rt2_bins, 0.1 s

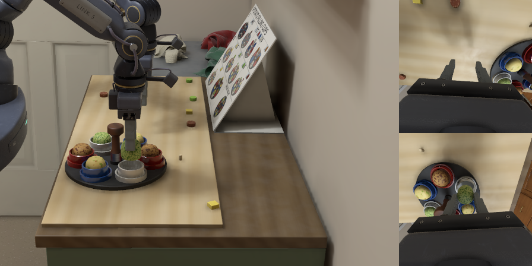R 465 -225 109, 0 0 -100, -1 -100 0, 39. L 483 65 104, -1 0 -100, -1 -100 0, 49. Base. Camera 532 -1518 682, 6 92 -39, 100 -5 3

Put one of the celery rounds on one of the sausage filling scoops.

0 129 128 128 128 128 128 169 138 144 128 128 128 128 140 128 128 128
